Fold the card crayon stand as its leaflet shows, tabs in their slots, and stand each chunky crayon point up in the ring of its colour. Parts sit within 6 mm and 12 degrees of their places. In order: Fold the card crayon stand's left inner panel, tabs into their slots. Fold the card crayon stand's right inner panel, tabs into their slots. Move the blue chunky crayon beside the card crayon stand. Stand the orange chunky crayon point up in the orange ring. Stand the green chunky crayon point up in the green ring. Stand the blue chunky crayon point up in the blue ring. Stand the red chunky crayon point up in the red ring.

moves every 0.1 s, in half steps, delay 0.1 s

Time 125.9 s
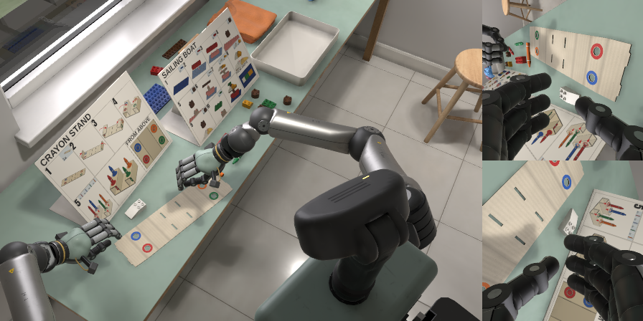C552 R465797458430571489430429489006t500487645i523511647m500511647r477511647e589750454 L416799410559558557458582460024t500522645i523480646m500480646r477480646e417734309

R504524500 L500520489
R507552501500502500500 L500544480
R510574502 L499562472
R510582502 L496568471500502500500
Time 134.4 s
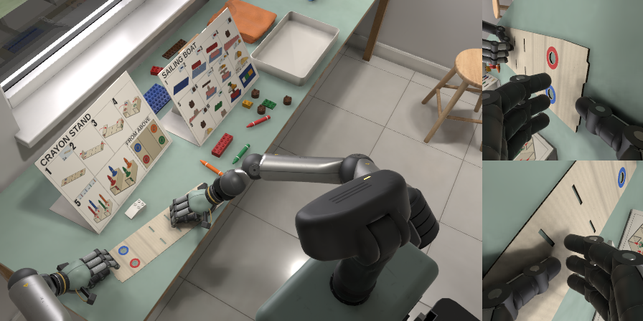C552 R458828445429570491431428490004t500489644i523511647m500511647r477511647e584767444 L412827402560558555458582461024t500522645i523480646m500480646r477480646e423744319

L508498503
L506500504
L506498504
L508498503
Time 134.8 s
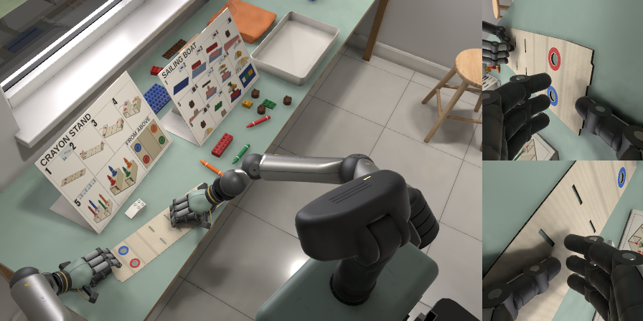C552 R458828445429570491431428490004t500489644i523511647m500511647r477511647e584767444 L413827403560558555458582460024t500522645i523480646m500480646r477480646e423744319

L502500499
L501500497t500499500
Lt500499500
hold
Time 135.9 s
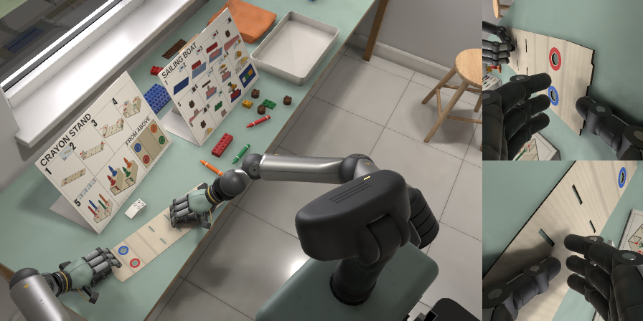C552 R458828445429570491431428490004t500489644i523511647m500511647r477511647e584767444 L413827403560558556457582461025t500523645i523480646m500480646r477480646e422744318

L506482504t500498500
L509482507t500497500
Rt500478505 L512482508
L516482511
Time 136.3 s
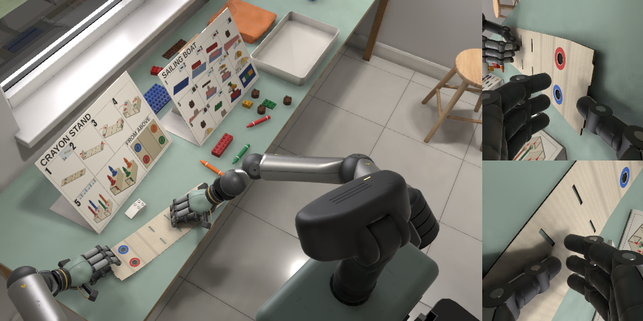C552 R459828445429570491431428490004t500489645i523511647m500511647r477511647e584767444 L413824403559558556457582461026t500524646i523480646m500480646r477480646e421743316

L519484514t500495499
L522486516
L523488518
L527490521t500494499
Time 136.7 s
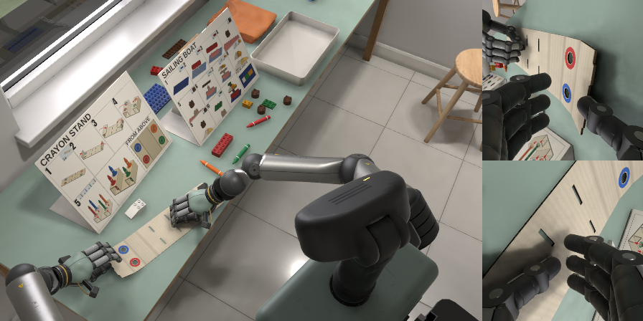C552 R458828445429570491431429490004t500489644i523511647m500511647r477511647e584767444 L414820404559559556457581460026t500524646i523480646m500480646r477480646e420742313

L527494521
L518498512501500497500
L504498500t500502500
L487502484
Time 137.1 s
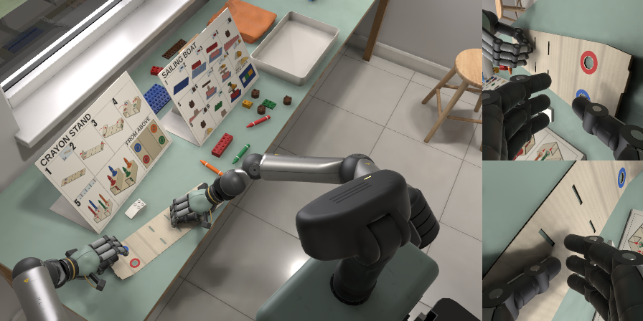C552 R458828445429570491431428490004t500489644i523511647m500511647r477511647e584767444 L418819408560558556457582461021t500518645i523480646m500480646r477480646e420742314

L473506472t500503500
L470516471
Rt500478505 L476528475
L488534488
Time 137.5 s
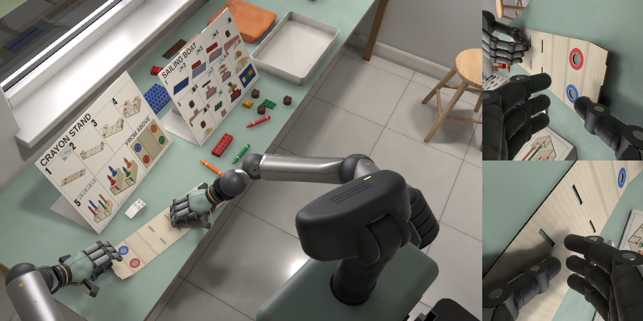C552 R458828445429570491431428490004t500489644i523511647m500511647r477511647e584767444 L413820403560557556458582461023t500521645i523480646m500480646r477480646e420742314

L499532498
L505518502
hold
hold
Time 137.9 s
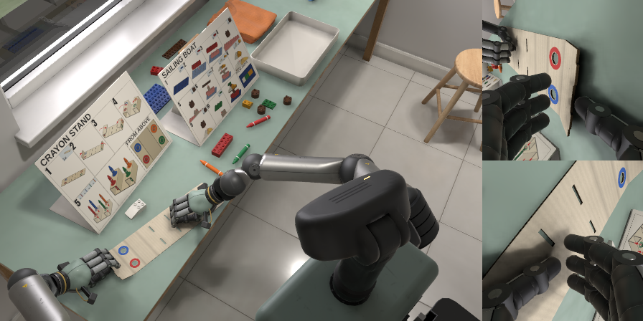C552 R458828445429570491431428490004t500489643i523511647m500511647r477511647e584767444 L412827402560557556458582461024t500521645i523480646m500480646r477480646e422744319

L501500497
hold
Rt500478506 L504500500
L516498511
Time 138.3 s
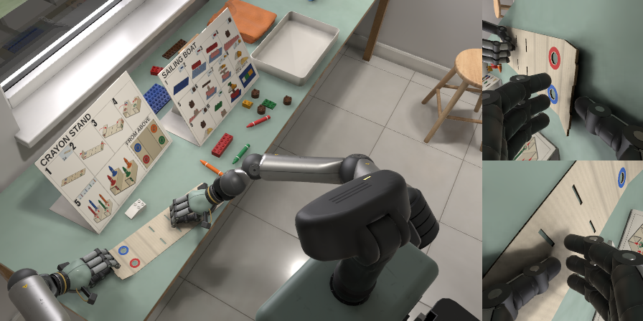C552 R458828445429570491431428490004t500489644i523511647m500511647r477511647e584767444 L412827402560557556458582461024t500521645i523480646m500480646r477480646e422744318

L523496518500502500500
L519498514
hold
hold
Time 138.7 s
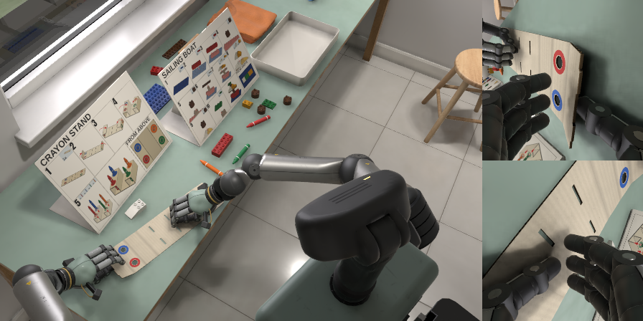C552 R458828445429570491431428490004t500489644i523511647m500511647r477511647e584767444 L415827405560557556457582462024t500522645i523480646m500480646r477480646e423744319

hold
L499500498t500497500i500503500m500503500r500503500
L499502498t500496500i500504500m500504500r500504500
Rt500477506 L499504498t500496500i500504500m500504500r500504500
L501504497t500496500i500504500m500504500r500504500
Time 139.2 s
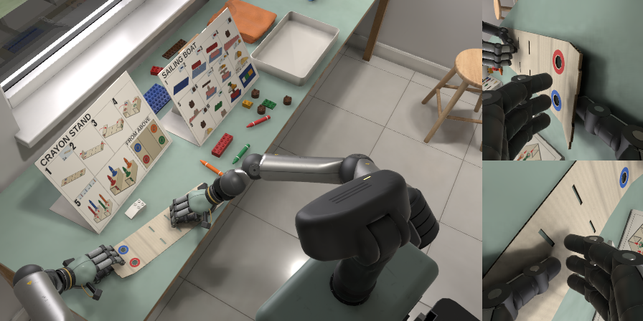C552 R458828445429570491431428490004t500489644i523511647m500511647r477511647e584767444 L415827405560557556457582462020t500520645i523482646m500482646r477482646e423745319

L501502497t500496500i500504500m500504500r500504500
L498502496t500496500i500504500m500504500r500504500
Lt500496500i500504500m500504500r500504500
L501500497t500496500i500504500m500504500r500504500
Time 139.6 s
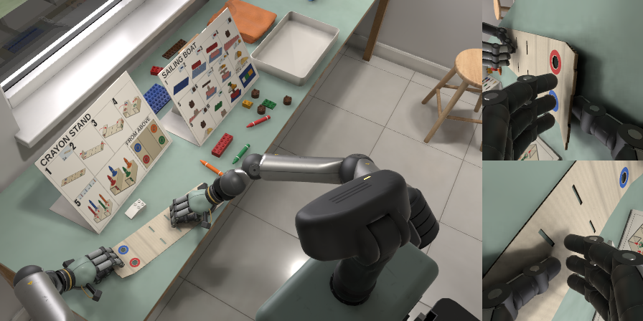C552 R458828445429570491431428490004t500489644i523511647m500511647r477511647e584767444 L415828404560557556458582462012t500516645i523486646m500486646r477486646e423745320

Lt500495500i500504500m500504500r500504500
L502498499499500503500i500504500m500504500r500504500
Rt500477507 L503496501497500503500t500495500i500504500m500504500r500504500
L504494500495500504500t500501500i500505500m500505500r500505500
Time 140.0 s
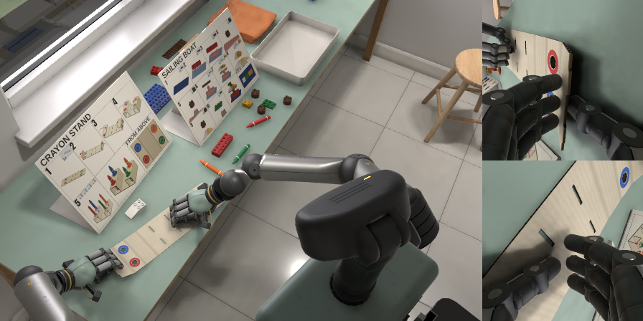C552 R458828445429570491431428490004t500489644i523511647m500511647r477511647e584767444 L414828404560558555457582462003t500512645i523491646m500491646r477491646e423745320

Lt500496498i500502499m500501499r500501499
Lt500487493i500505497m500505497r500505497
L502500499t500478489i500508496m500508496r500508496
Lt500478488i500510495m500510495r500509495
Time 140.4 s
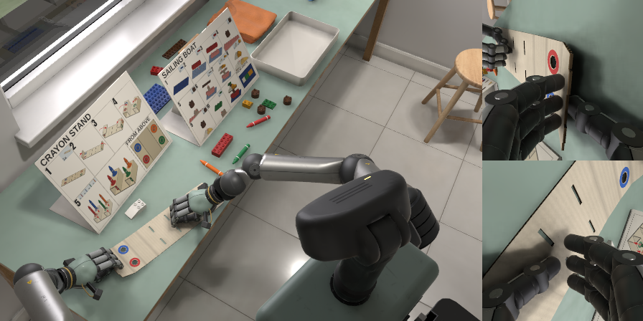C552 R458828445429570491431428490004t500489645i523511647m500511647r477511647e584767444 L415828404559560554455580460000t500511644i523493646m500493646r477493646e422744319

Li500511495r500510495
Rt500477505 Lm500511495
L503498501492500508500r500510496
R506524489t500478505 L506496504484500518500
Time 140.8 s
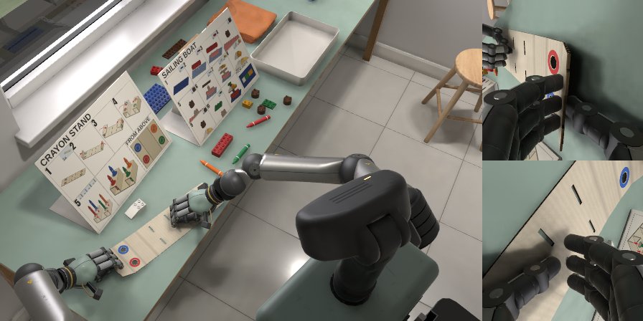C552 R458828445429570491431428490004t500489645i523511647m500511647r477511647e584767444 L415828405559560554455580460000t500509644i523493646m500493646r477493646e423744319

L509490505480500524500
L509490507476498526500
L512488508476498526500
L513484510476500526500
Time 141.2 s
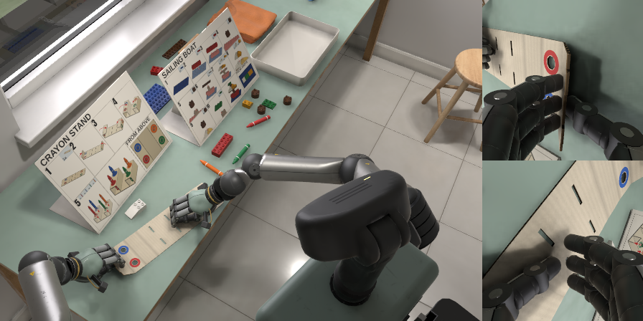C552 R458828444429570491431428490004t500489644i523511647m500511647r477511647e584767444 L416827405548575545444566449000t500509644i523493646m500493646r477493646e420740316

L516480511474500526500
L516480513474500526500
L517482514474500526500
L519484514476500526500
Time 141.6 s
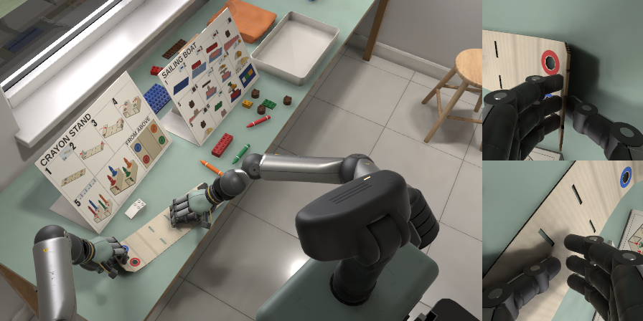C552 R458828444429570491431428490004t500489644i523511647m500511647r477511647e584767444 L418823407532590530434544439000t500508644i523493646m500493646r477493646e420734320

L520486515476500526500
L523486518474500526500e529466577
L524488520474500526500e537462582
L524488520474500526500t500481490e546460587
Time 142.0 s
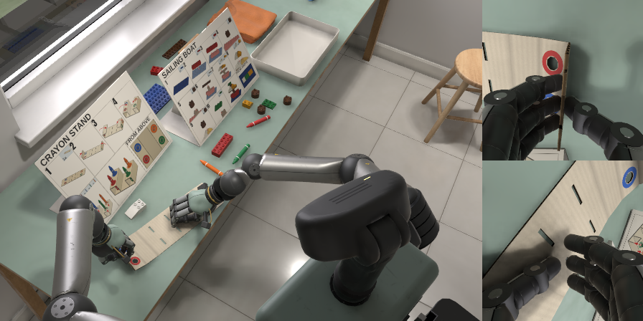C552 R458828444429570491431428490004t500489644i523511647m500511647r477511647e584767444 L421820410513598513428519433000t500508644i523493646m500493646r477493646e423728332

L526490519476500526500e554466590
L527492523476500526500e570470592
Rt500477505 L527496523476500526500e584478594
L527502521476500526500e597492593
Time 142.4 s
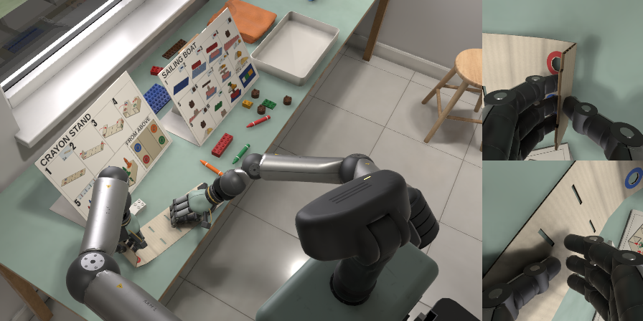C552 R458828444429570491431428490004t500489644i523511647m500511647r477511647e584767444 L425818414494600495427492432000t500508643i523493646m500493646r477493646e434720349

L512510508483500521500t500482491r500512495e574502566
L492522491488500514500e544508537
L481532480492500508500e526514519
L483534481493500505500e523520512
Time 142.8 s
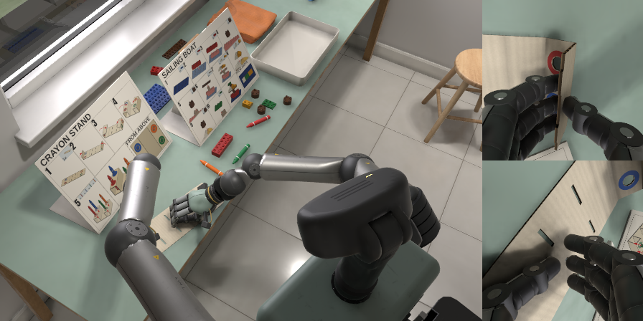C552 R458828444429569491431428490004t500489643i523511647m500511647r477511647e584767444 L426820415479596481430472435000t500508643i523493646m500493646r477493647e448719363

L491522489e515518509
L496510495499500503500
Rt500478506
hold
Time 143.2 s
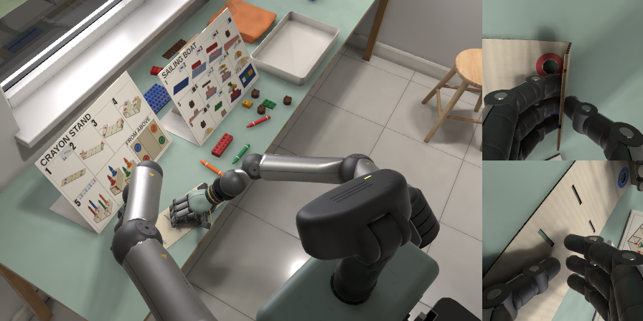C552 R458828444429570491431428490005t500489643i523511647m500511647r477511647e584767444 L424825413476595478430468436000t500508644i523493646m500493646r477493646e450721364

Lt500484492i500510496m500509496r500510495
L502502499503500497500t500493497i500504498m500504498r500504498
R506524489 L502502499506500493500t500501500i500499500m500499500r500499500
L501502497509500490500
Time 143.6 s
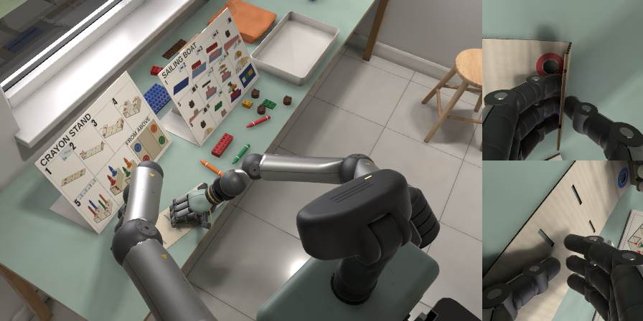C552 R458828444429569491431428490004t500489643i523511647m500511647r477511647e584767444 L424825413476595479430468436000t500508644i523493646m500493646r477493646e450721364

L498504496512500486500i500499500m500499500r500499500
L496504495514500483500t500501500i500499500m500499500r500499500
L495504493519502479500t500502500i500498500m500498500r500498500
L494504492525502472500t500507500i500494500m500494500r500493500
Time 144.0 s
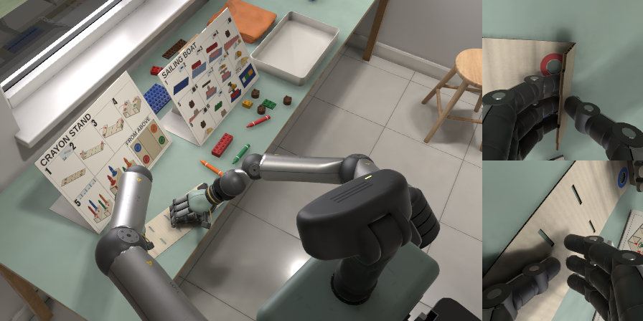C552 R458828444429570491431428490004t500489643i523511647m500511647r477511647e584767444 L424825413485598487428480434001t500510644i523492646m500491646r477492647e442719358

Rt500478507 L492504491531500467500t500512500i500490500m500490500r500490500
L491504489535500461500t500517500i500488500m500488500r500487500
L491502489538500457500t500519500i500487500m500487500r500487500
R506524489 L492498492537500460500t500519499i500487500m500487500r500488500
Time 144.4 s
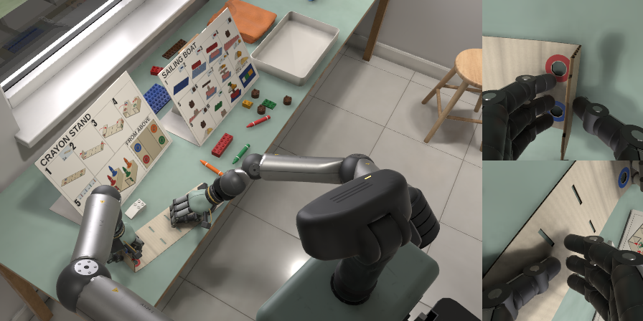C552 R458828444429570491431428490004t500489644i523511647m500511647r477511647e584767444 L423826412509599508427512433020t500521644i523483646m500483646r477483647e427720340

L494498496534500463500t500512500i500487500m500487500r500488500
L497496497531502467500t500508500i500488500m500488500r500488500
L500496500529502470500t500507501i500488500m500488500r500488500
L503496503524500474500t500509501i500488500m500488500r500488500
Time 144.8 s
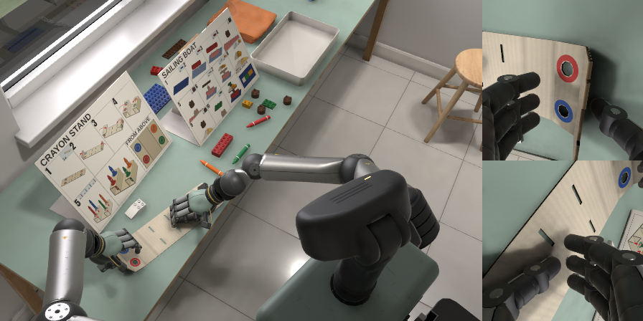C552 R458828444429570491431428490004t500489644i523511647m500511647r477511647e584767444 L422825411535588532435548441052t500538644i523468646m500468646r477468647e419727323

L508496503521500478500t500511501i500488501m500488501r500488500
Rt500478505 L509494507516500482500t500512500i500488500m500488500r500488500
L513492510510500487500t500510500
L516490513508500492500t500510500
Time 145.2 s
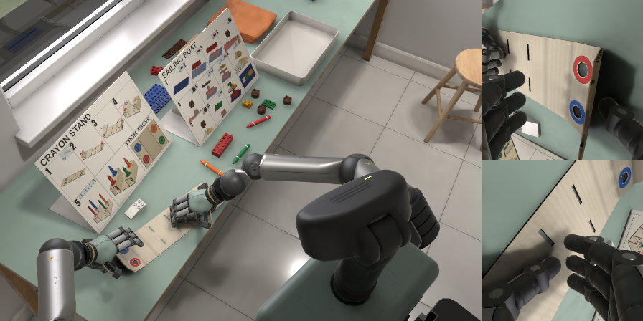C552 R458828444429570491431428490004t500489644i523511647m500511647r477511647e584767444 L424823413548575545444566450075t500546645i523454647m500454647r477454647e419733318

L519490514506500493500
L520490515506500493500t500506499
L521490517506500493500t500503499
Rt500477506 L521490517506500493500t500501499
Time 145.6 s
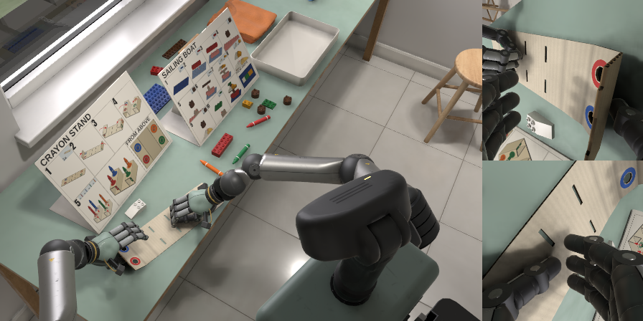C552 R458828444429570491431428490004t500489644i523511647m500511647r477511647e584767444 L427821416552570548448571453089t500556645i523449646m500449646r477449647e419734317

L521490517508500492500t500499500e501504508
L521490517508500492500t500498500
L521488517506500493500t500496500
L521486517508500492500t500495501
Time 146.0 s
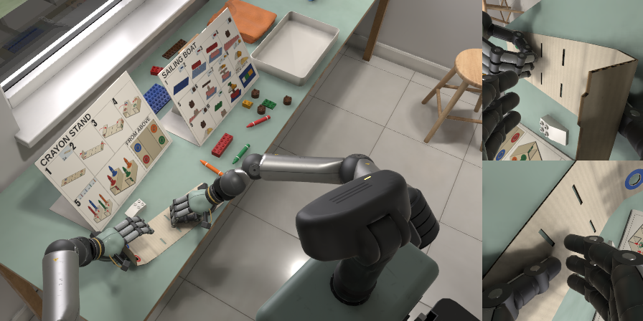C552 R458828444429570491431428490004t500489644i523511647m500511647r477511647e584767444 L431819419556565551452576456091t500558644i523449646m500449646r477449647e419735318

L521486517508500492500t500494501
L520488515508500492500t500493501
L520490515508500492500t500492501
L517490514506500493500t500492501
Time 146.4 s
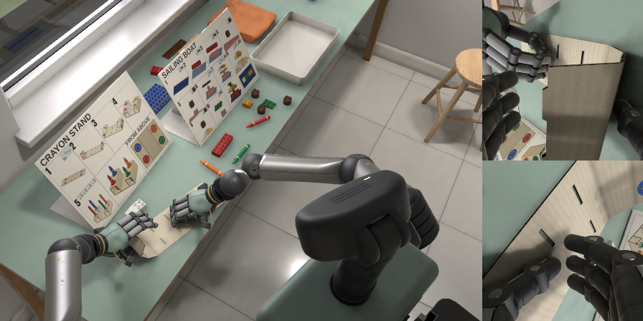C552 R458828444429570491431428490004t500489644i523511647m500511647r477511647e584767444 L435816423559560555456580460090t500557644i523449646m500449646r477449647e420737318

Rt500476506 L517492514t500493501
L516494513t500494501
L516496513504502498500
L514496512503500497500
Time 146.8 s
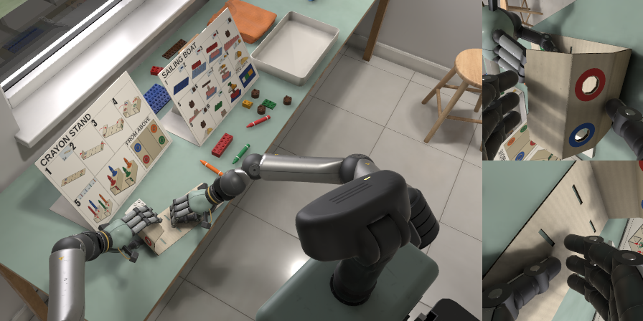C552 R458828444429570491431428490004t500489644i523511647m500511647r477511647e584767444 L438814426560557556458582462085t500552645i523449646m500449646r477449647e420738319

L513498510503500497500
L512498508503500497500t500497501
L510498509505500496500t500498501
L508498508
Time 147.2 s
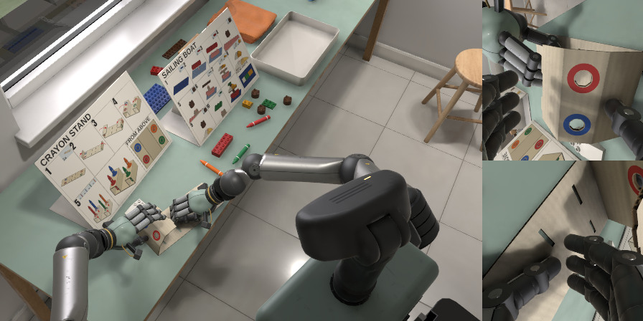C552 R458828444429570491431428490004t500489644i523511647m500511647r477511647e584767444 L441814428562555557460584463085t500552645i523449646m500449646r477449647e421740320

L505498502t500498500
hold
hold
L504504505492500508500t500496500i500502500m500502500r500501500
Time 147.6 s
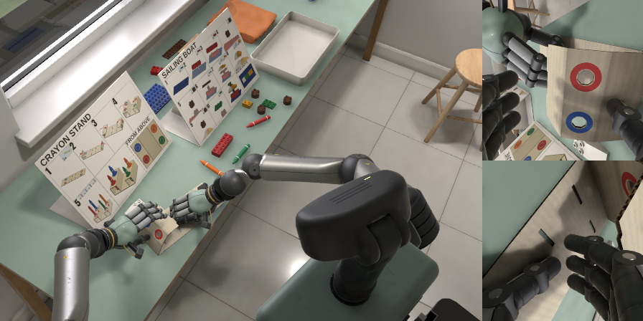C552 R458828444429570491431428490004t500489644i523511647m500511647r477511647e584767444 L441814429562553557460585464086t500553645i523449646m500449646r477449647e421740320

L507506506485500515500t500494500i500505500m500505500r500504500
Rt500476505 L506506504486500517500t500492500i500509500m500508500r500507500
L503508501488500514500t500489500i500511500m500510500r500510500
L499508498t500490500i500510500m500511500r500511500
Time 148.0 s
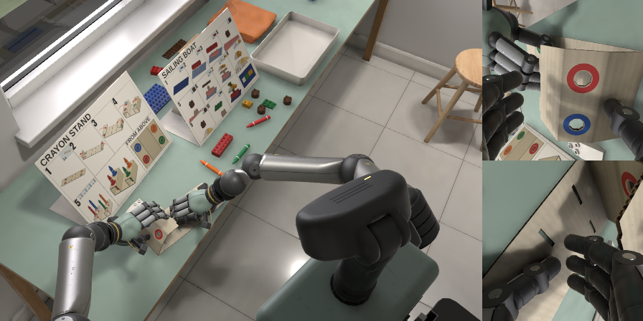C552 R458828444429570491431428490004t500489644i523511647m500511647r477511647e584767444 L442815429556564552452577457077t500549645i523455646m500455646r477454647e421737323

L498506496t500491500i500505500m500505500r500505500
L498504496t500492500i500504500m500504500r500505500
L497504497t500501500r500502500
Rt500477506 L497504497t500498500i500504500m500505500r500505500
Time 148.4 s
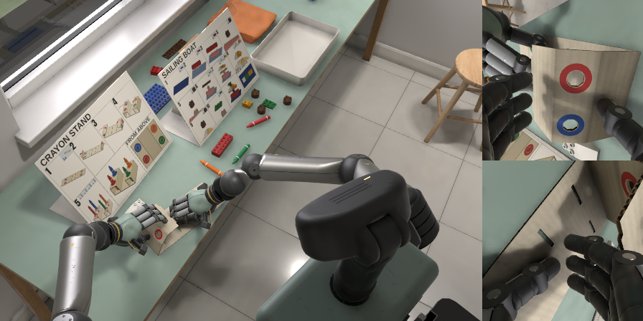C552 R458828444429570491431428490005t500488643i523511647m500511647r477511647e584767444 L441817429555566551451575456063t500543645i523463646m500462646r477462647e421736323

L498506496t500494499i500505500m500506500r500506499
Lt500492499i500505500r500506499
L499502498t500492499
Lt500498500i500497500m500497500r500497500
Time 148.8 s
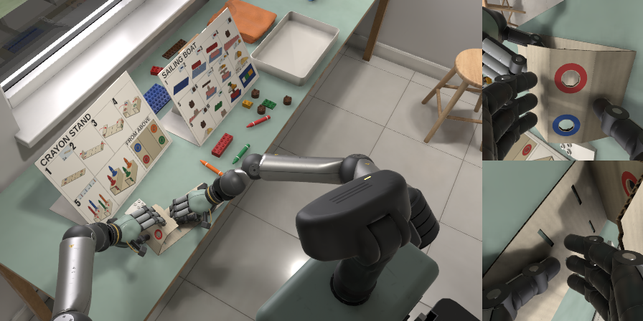C552 R458828444429570491431428490005t500488643i523511647m500511647r477511647e584767444 L441818428555566551451575456053t500539645i523468646m500468646r477468646e421736323

Rt500477507
Li500503500m500503500r500502501
Li500502501m500502501r500502501
Lt500499500
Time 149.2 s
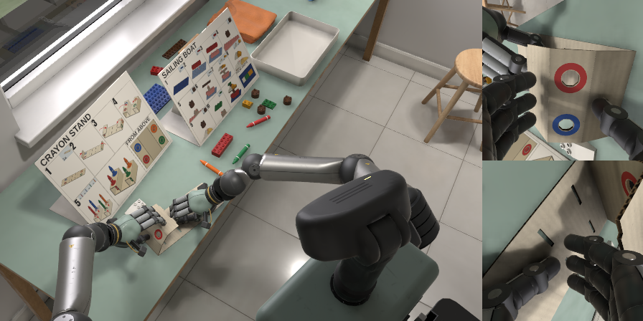C552 R458828444429570491431428490005t500489644i523511647m500511647r477511647e584767444 L441817428555566551451575456053t500538645i523467646m500467647r477467647e421736323

Li500502501m500502501r500502501
Lm500503501r500502501
Rt500478506 Li500503500r500503500
R506524489 Li500503500m500504500r500503500
Li500503500m500504500r500504500
Li500503500m500504499
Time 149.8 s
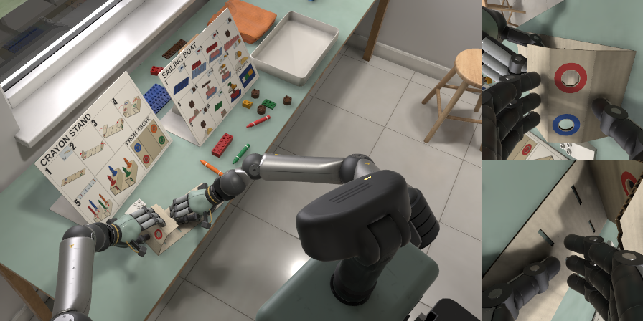C552 R458828444429570491431428490004t500489644i523511647m500511647r477511647e584767444 L441817428555566551451575456050t500538645i523471648m500471648r477471647e421736323

Li500503500m500504500r500503500
Li500503500m500504500r500504500
Li500503500m500504500
Rt500478505 Li500503500m500504500r500504500
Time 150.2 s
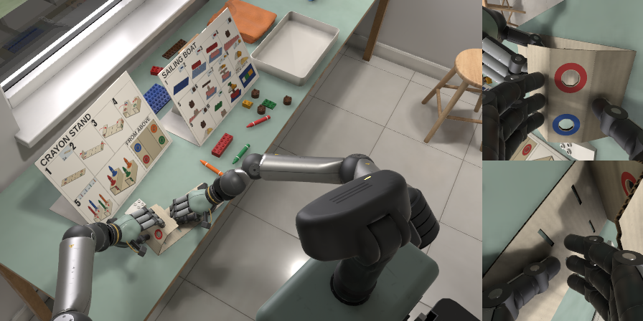C552 R458828444429570491431428490005t500489644i523511647m500511647r477511647e584767444 L441817428555566551451575456044t500538645i523475647m500476648r477476648e421736323

Li500503500m500504499r500504500
Li500504500m500505499r500504500
Lr500504500
Lt500498500i500504499r500505499
Li500504499m500502500
L499502498498500501500
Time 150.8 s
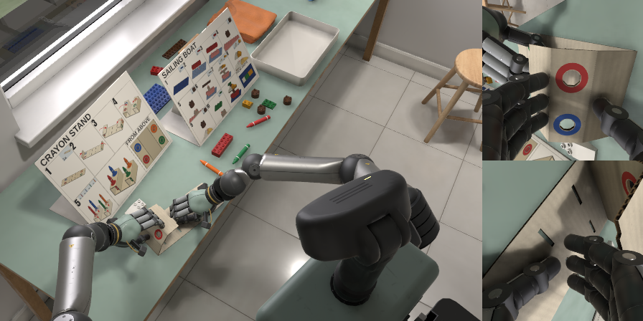C552 R458828444429570491431428490004t500489644i523511647m500511647r477511647e584767444 L441817428555566551451575456042t500539645i523478647m500479648r477479648e421736323

L499502498495500504500i500503500r500503499
L499500498490500511500
L499502498487500514500
L498504496487500514500
